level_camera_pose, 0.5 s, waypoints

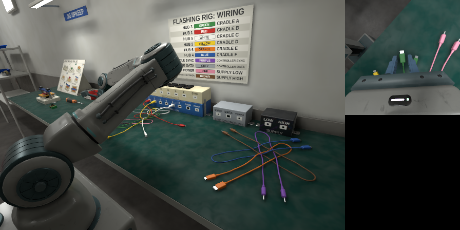R -380 361 750, -41 91 -6, -15 0 99, 29. Base. Camera 382, -4 40 92, 100 9 0
R405590438459591494485500599029 B500500500

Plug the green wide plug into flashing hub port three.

R405593437
